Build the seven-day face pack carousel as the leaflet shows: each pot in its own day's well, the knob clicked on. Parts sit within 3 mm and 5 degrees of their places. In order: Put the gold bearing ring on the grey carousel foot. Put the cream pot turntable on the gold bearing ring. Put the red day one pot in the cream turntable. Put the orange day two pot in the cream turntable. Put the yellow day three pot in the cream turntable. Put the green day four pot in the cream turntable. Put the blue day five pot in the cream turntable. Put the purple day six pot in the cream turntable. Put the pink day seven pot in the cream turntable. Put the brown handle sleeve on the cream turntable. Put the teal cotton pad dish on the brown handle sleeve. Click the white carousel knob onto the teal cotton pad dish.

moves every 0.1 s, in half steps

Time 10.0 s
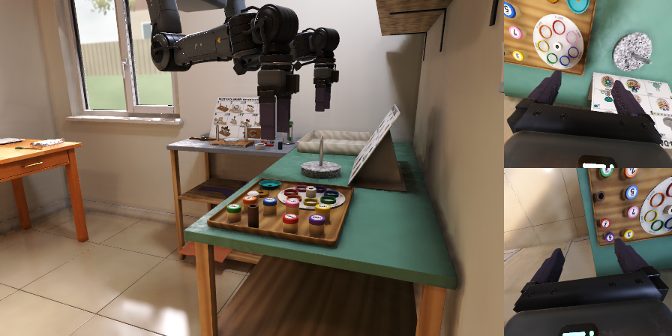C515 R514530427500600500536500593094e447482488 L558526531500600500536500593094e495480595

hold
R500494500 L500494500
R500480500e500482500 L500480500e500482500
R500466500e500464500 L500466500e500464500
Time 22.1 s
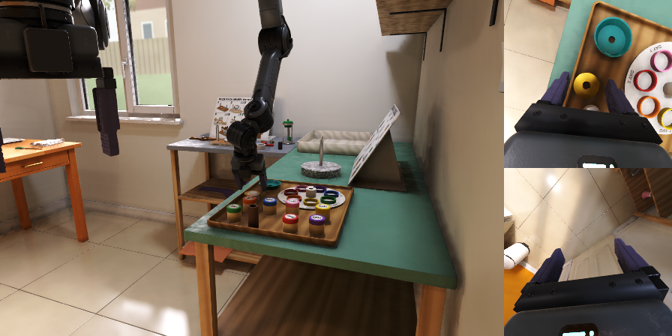C515 R452521335500600500575500566094e420473420 L499586510512587548597500476069e519472536

L501510503
L502510501
L500510500
L500512500
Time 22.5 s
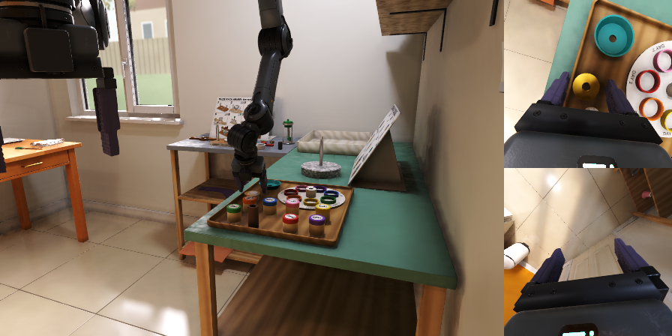C515 R452521335500600500575500566094e420473420 L499588510512587549597500476068e518472534

L500512500
L500500500
hold
hold
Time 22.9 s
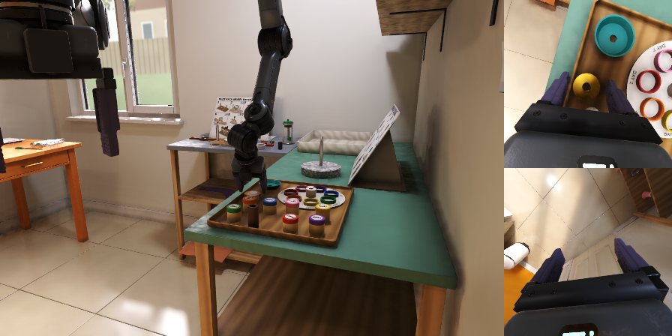C515 R452521335500600500575500566094e420473420 L499588510511587549597501476069e518472534

L500500500
hold
hold
L500492500500494500500
L499484502500488500500
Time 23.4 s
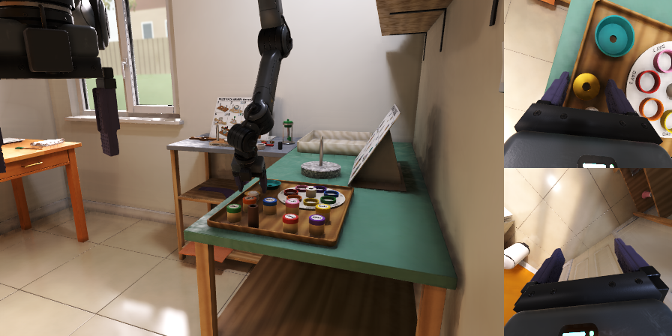C515 R452521335500600500575500566094e420473420 L499588510511587549597500476069e518472535

L500486504501484498500
L499494502500480500500
L498498499500478500500
L497498501500476500500
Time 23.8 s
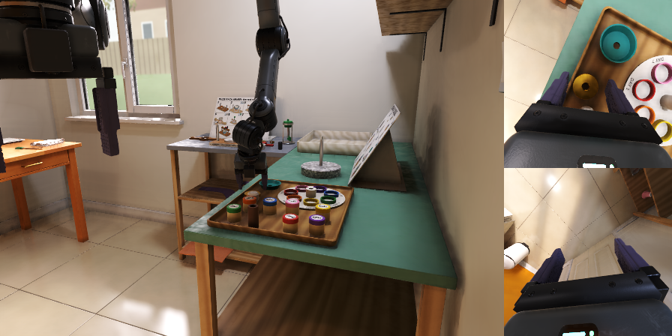C515 R452521335500600500575500566094e420473420 L499586511504587550600500492069e516471539

L497500501500476500500
L499500502500474500500
L499500502500472500500
L497500501500472500500
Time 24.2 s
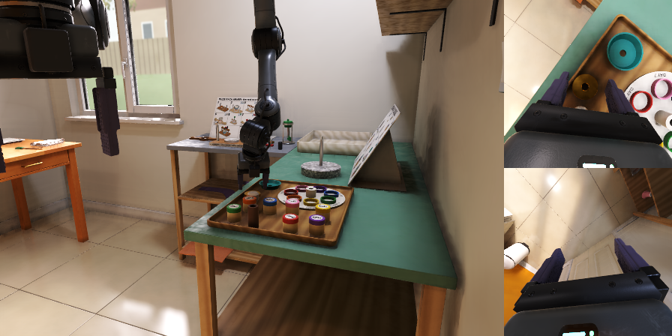C515 R452521335500600500575500566094e420473420 L499586511494587550599500512069e512471541

L498502499500472500500
L498502499500470500500
L497502501500468500500
L497500501500468500500
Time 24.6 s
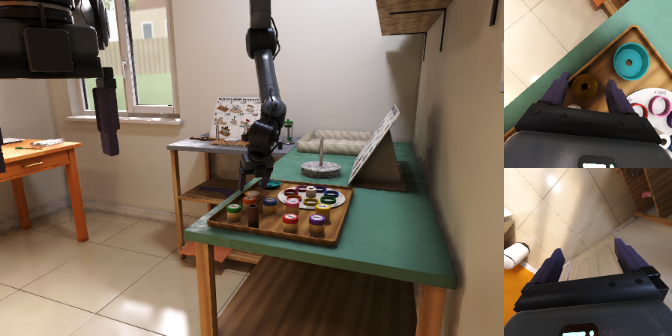C515 R452521335500600500575500566094e420473420 L498586511482586547594500535069e507471542

L498502499500466500500
L498502499500466500500
L498502499500466500500
L499502497500466500500
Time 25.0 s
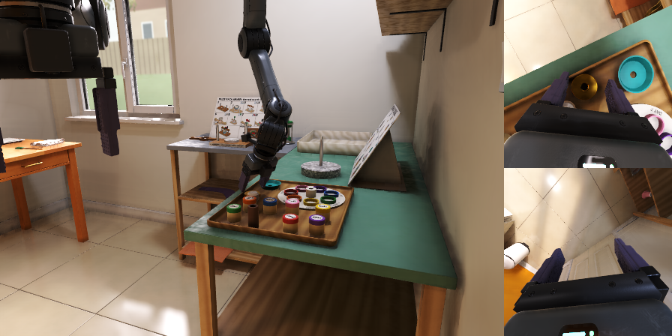C515 R452521335500600500575500566094e420473420 L498586511471586541582500558069e501471543

L499502497500470500500
L500502500501474498500
L500502500501480498500
L501502498500484500500
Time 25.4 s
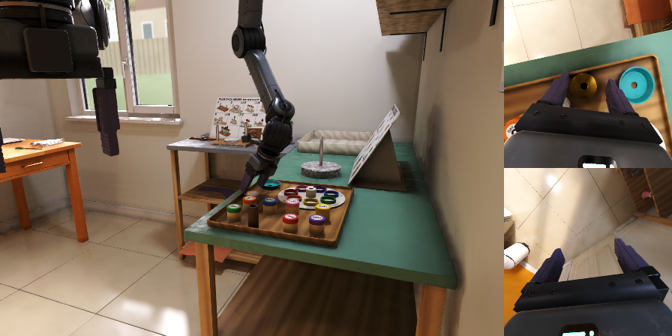C515 R452521335500600500575500566094e420473420 L498587511464586535568500573069e497470542

L499500497500488500500
L500500500500492500500
hold
hold
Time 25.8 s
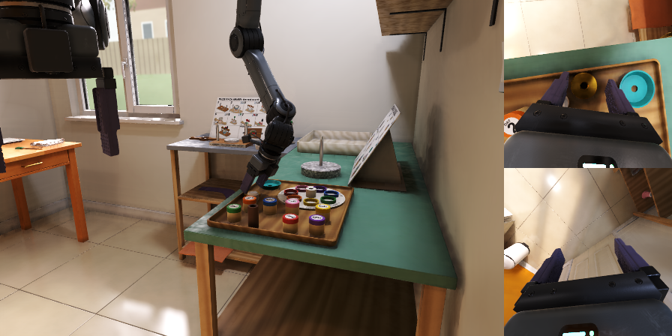C515 R452521335500600500575500566094e420473420 L498587510461586532564500577069e495470542

hold
hold
L500500500
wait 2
L500502500
L500506500
L500510500
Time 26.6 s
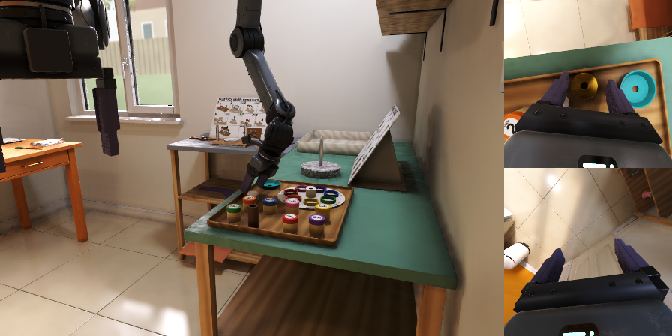C515 R452521335500600500575500566094e420473420 L498588510461586532564500577069e496471542

L500512500
L501512498
L501510498
L500510500
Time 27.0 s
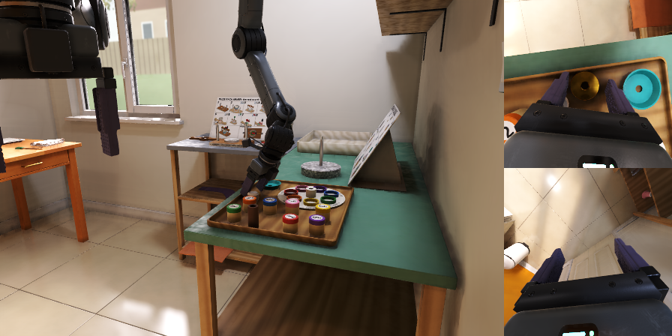C515 R452521335500600500575500566094e420473420 L498590510461586532564500577069e497471540

hold
hold
hold
hold
L500502500498500499460
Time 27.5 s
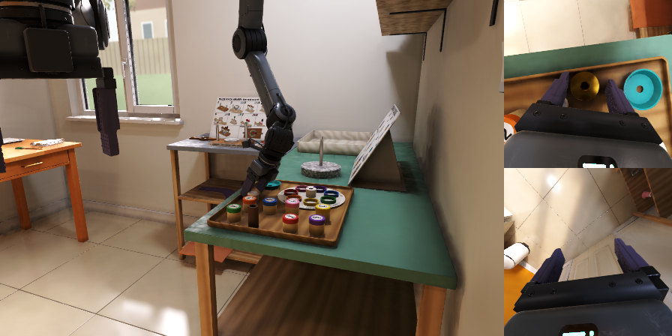C515 R452521335500600500575500566094e420473420 L498591510461586532564500577069e498471539

L500502500498500499460
L500500500500500500460
hold
L500500500500500500460
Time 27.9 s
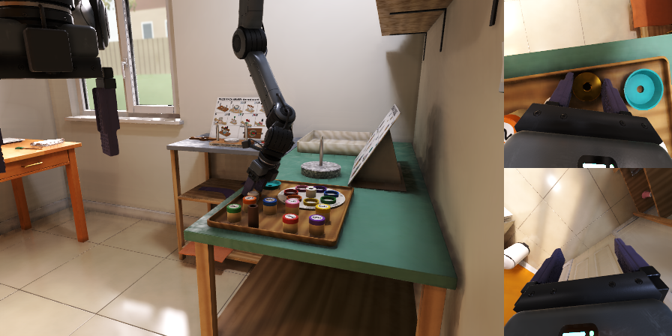C515 R452521335500600500575500566094e420473420 L498591510461587532564500577053e498471539

L502500501500500500490
L502488501500500500490
L502468501500500500490
L510450513500504500500
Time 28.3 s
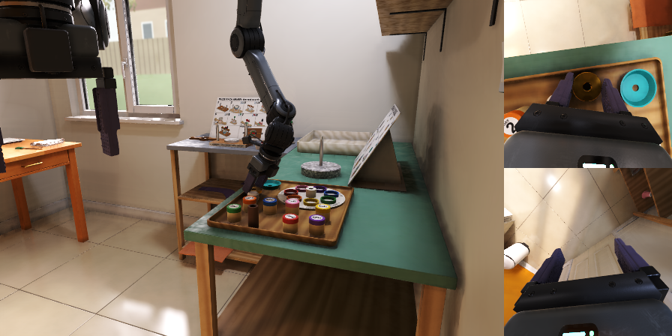C515 R452521335500600500575500566094e420473420 L498586510462587532564500577053e496470542

L528440535500512500500
L551440553502518501500
L563448565502524501500
L568456570502526501500e514486537
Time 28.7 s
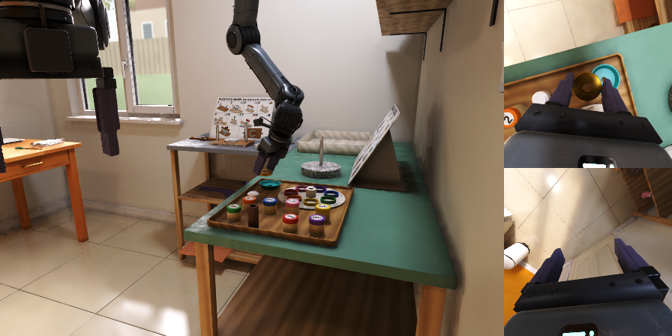C515 R452521335500600500575500566094e420473420 L508575520466587536573500568053e492467551

L569462572502526501500
L571464571500526500500
L569464570500526500500
L570464573502526501500
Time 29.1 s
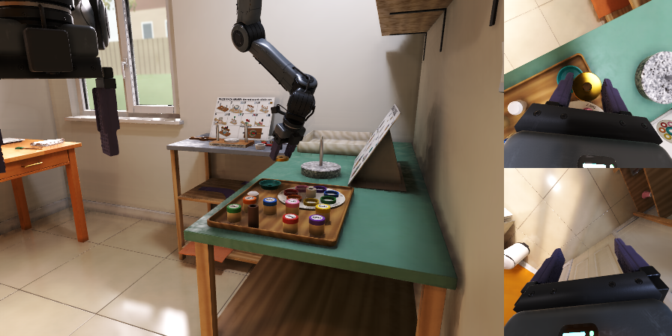C515 R452521335500600500575500566094e420473420 L525566538475587543586500550053e496463559

L571466571502526501500
L571466571500526500500
L569466570500526500500
L569464570500526500500
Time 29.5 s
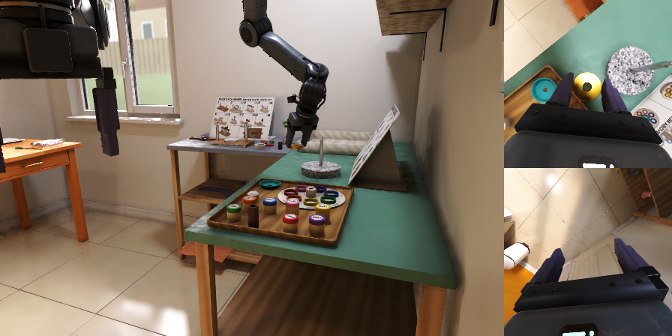C515 R452521335500600500575500566094e420473420 L540558554484587547595500532053e503458569

L572464569500526500500
L571466571500526500500
L568468568500526500500
L564470563501524498500
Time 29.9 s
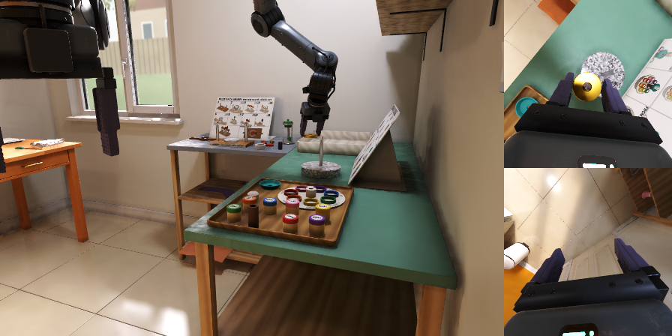C515 R452521335500600500575500566094e420473420 L554552567492587549599500515053e513447580

L558476557501520498500
L549486548500518500500
L539494539500516500500
L529500528500512500500
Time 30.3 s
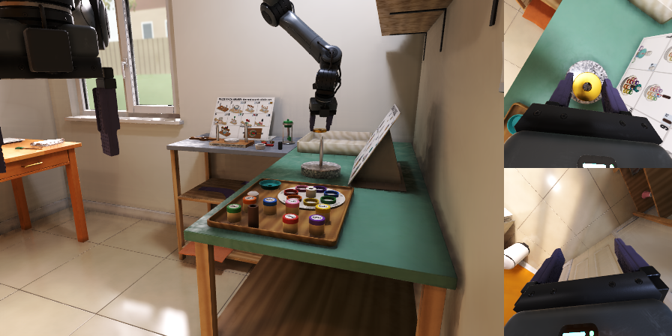C515 R452521335500600500575500566094e420473420 L565549579500587550600500499053e522438586

L516506518
L509508509500502500500
hold
hold
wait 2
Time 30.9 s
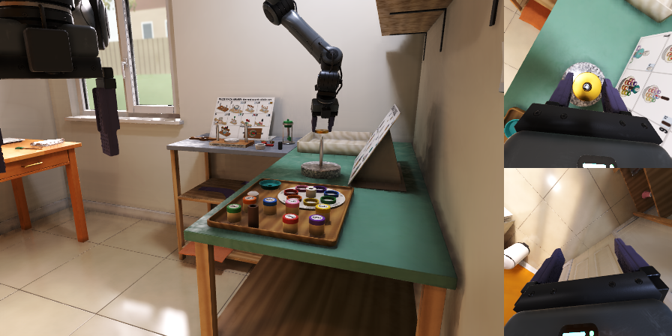C515 R452521335500600500575500566094e420473420 L567550581501587550600500498053e524436586

hold
L499512497
L500524496
L502528496
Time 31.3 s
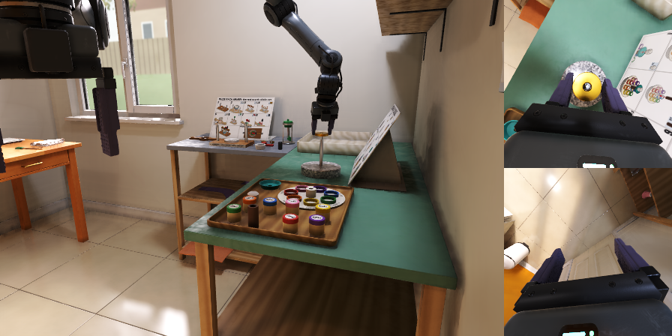C515 R452521335500600500575500566094e420473420 L567554580501587550600500498053e525438585

L502526501
L500530500
L500540500
L498558499
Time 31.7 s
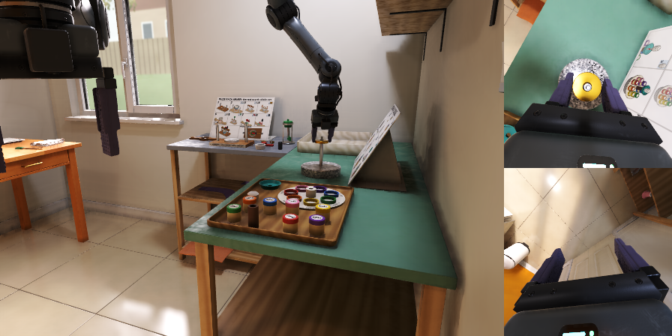C515 R452521335500600500575500566094e420473420 L567562580501587550600500498053e527441582

L498570499
L498574499
L500572500
L500556500
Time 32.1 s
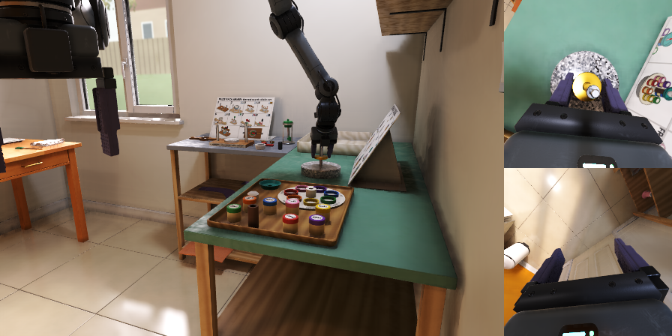C515 R452521335500600500575500566094e420473420 L567578580501587550600500498053e530451572

L498538499
L500526500
L500520500
L500512500
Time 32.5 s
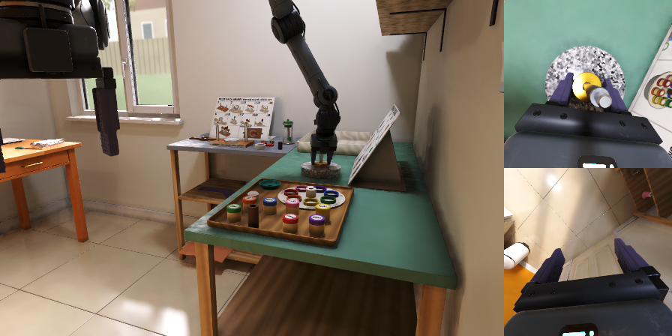C515 R452521335500600500575500566094e420473420 L567584580501587550600500498053e531455566

hold
hold
L500500500500500500513
hold
hold
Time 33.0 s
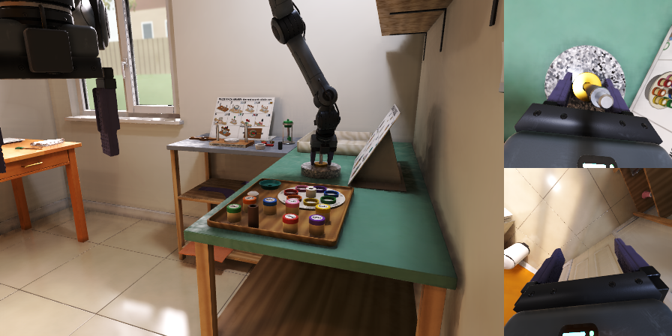C515 R452521335500600500575500566094e420473420 L567584580501587550600500498057e531455565

hold
L498496499
L499480493
L499462482
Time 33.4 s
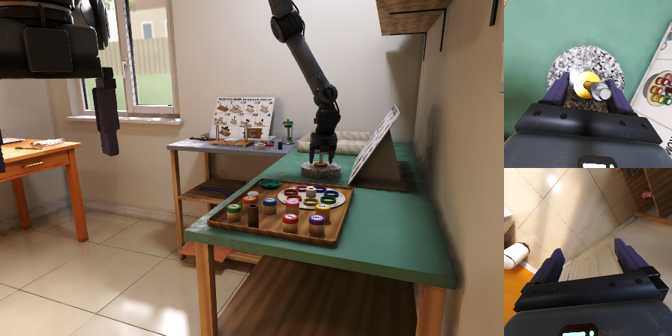C515 R452521335500600500575500566094e420473420 L567581579501587550600500498066e530454567

L494460454
L489468423500500500497
L481480404
L476488402
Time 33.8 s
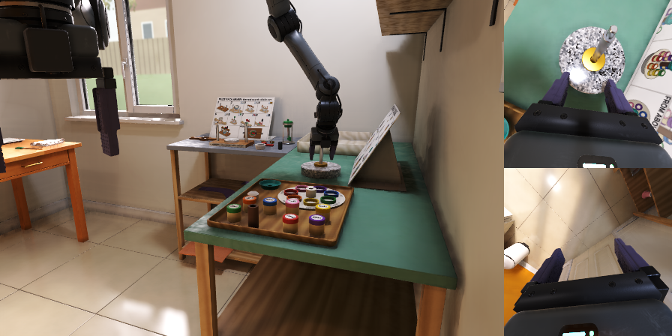C515 R452521335500600500575500566094e420473420 L564574562501587550600500497066e528453569

L471494402500500500495
L471500402
L471504402500500500497
L469504403500500500494
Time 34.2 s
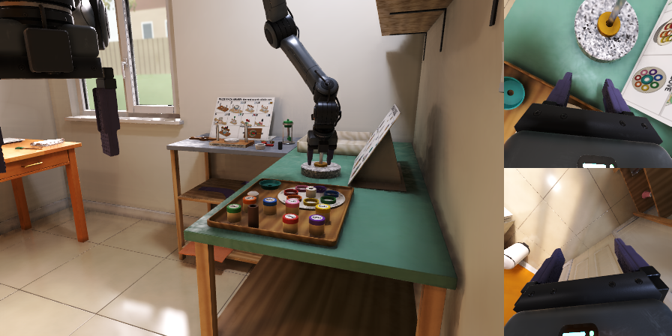C515 R452521335500600500575500566094e420473420 L558574541502587550600500497055e525460562

L469506403
L468506405
L468508405
L470510410500500500496
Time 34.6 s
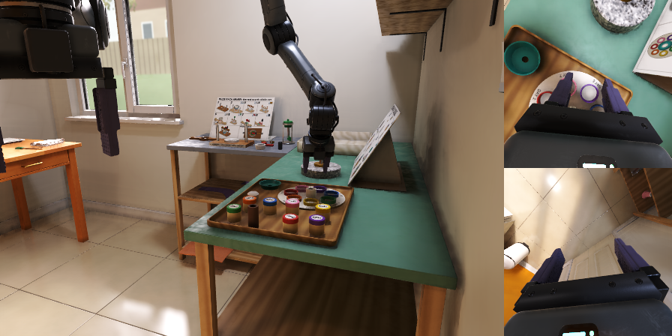C515 R452521335500600500575500566094e420473420 L551576520502587550600500497051e523466551

L474512421
L477512433
L483514449
L487518459
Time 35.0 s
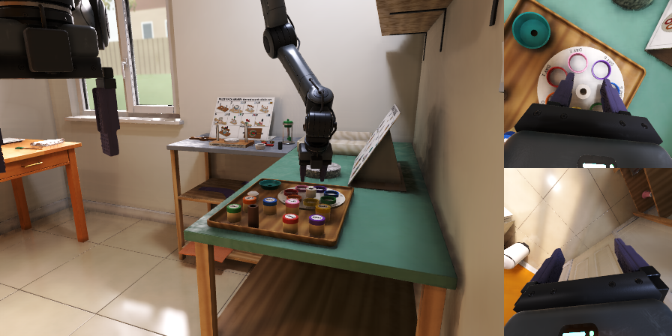C515 R452521335500600500575500566094e420473420 L547579506502587550600500497051e523470540

L494518475
L497514488
L499508497
hold
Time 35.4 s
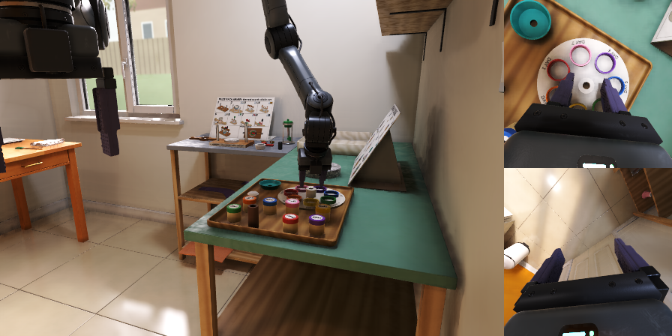C515 R452521335500600500575500566094e420473420 L546582504501587550600500497051e524471535

hold
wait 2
L500502500
L498506499
L498510499
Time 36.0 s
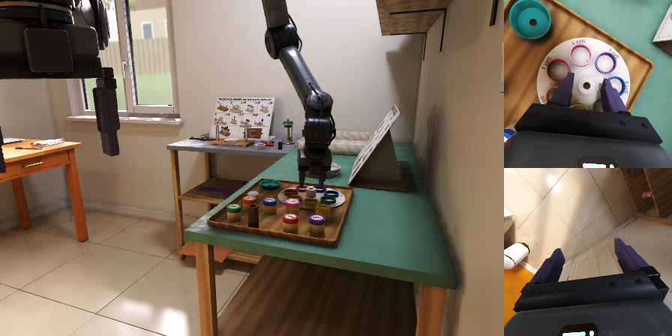C515 R452521335500600500575500566094e420473420 L546583504501587550600500497051e524471535

L498512499
L500510500
L500510500
L500512500
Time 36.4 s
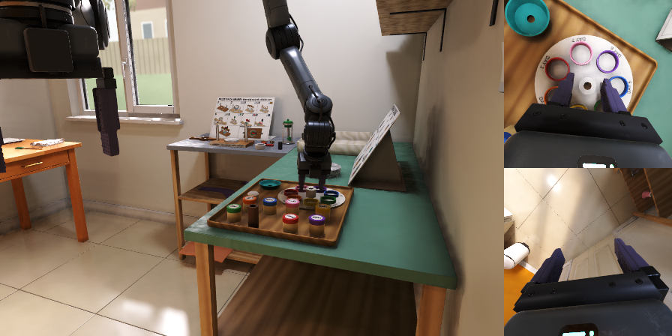C515 R452521335500600500575500566094e420473420 L546585504501587550600500497051e525471533

L500512500
L501510498
L498510499
L498510499
